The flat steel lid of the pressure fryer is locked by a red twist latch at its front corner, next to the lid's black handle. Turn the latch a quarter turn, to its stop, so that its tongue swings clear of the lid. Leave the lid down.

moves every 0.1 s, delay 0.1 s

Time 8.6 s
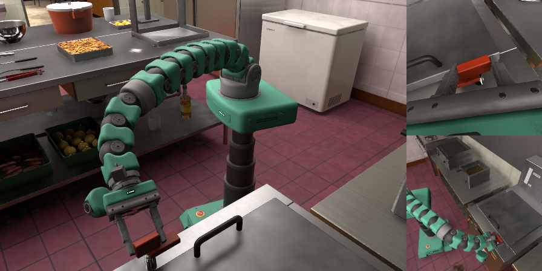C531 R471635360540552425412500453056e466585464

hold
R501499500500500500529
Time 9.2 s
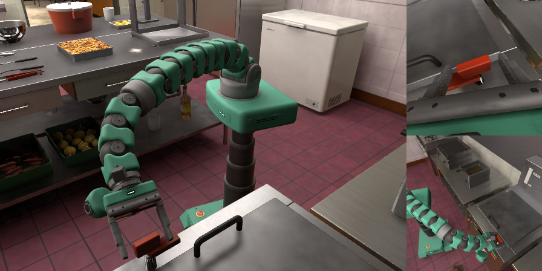C531 R472636360540552425412500453085e467585464

R500497501500499500500
R500496504499498500505
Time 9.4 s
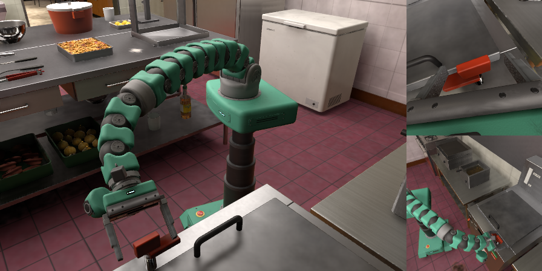C531 R471635360541552425412500453104e466585464

R497492510499498500500
R491485518
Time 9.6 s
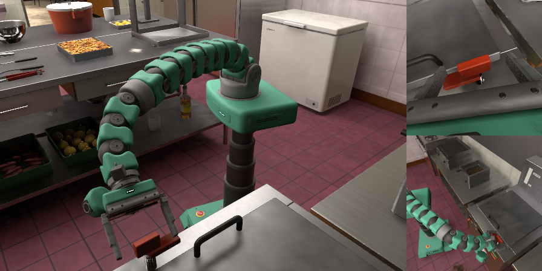C531 R471635362542551425413500451109e465584466

R486476524
R485471528
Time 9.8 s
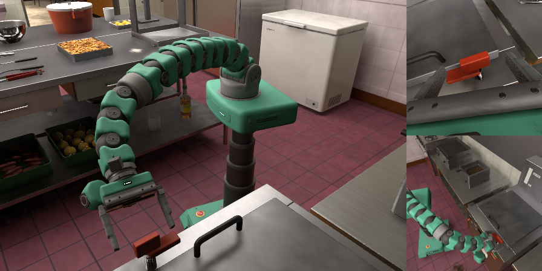C531 R469631365542551425413500451109e464581467

R486469527
R488470524
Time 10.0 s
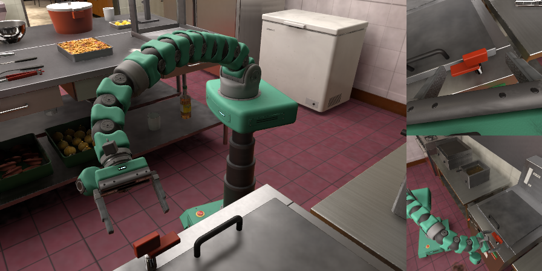C531 R465625371542551425413500451109e463573472

R492476516
R494482511
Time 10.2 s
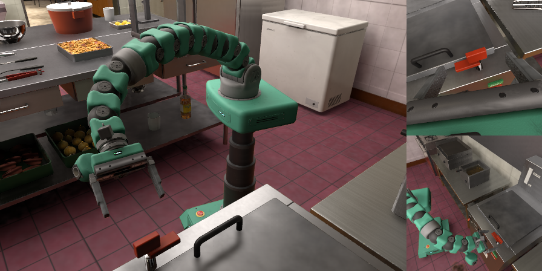C531 R463618377542551425413499451109e462564477

R497491506
hold
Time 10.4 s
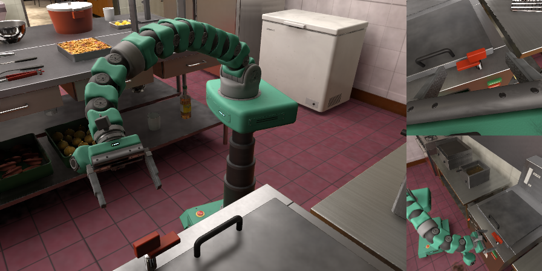C531 R462616378542551425413500451109e461562479

R501498501
hold
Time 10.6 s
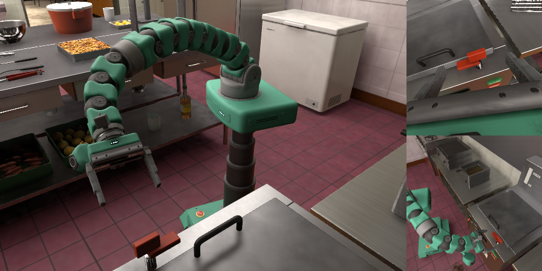C531 R462616378542551425413500451109e461562479

R501498500
hold
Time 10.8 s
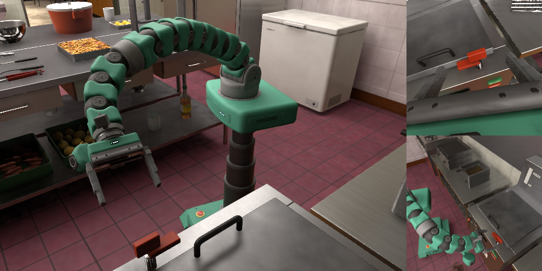C531 R462616378542551425413500451109e461562479

hold
hold
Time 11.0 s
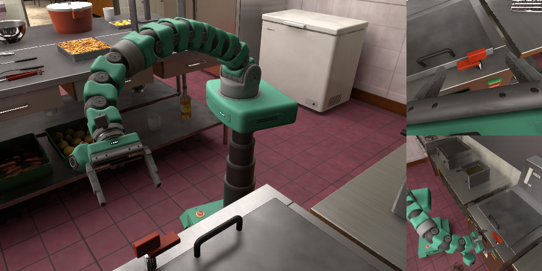C531 R462616378542551425413500451109e461562479

hold
hold
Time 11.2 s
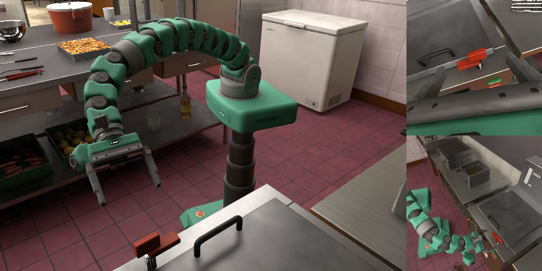C531 R462616378542551425413500451109e461562479

hold
hold
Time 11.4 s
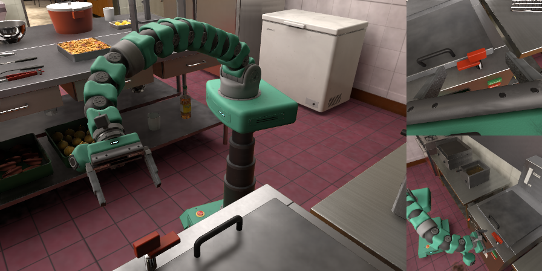C531 R462616378542551425413500451109e461562479

hold
hold
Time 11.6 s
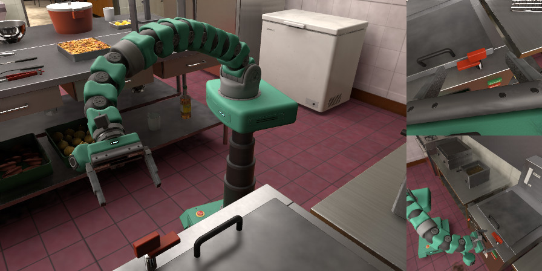C531 R462616378542551425413500451109e461562479

done
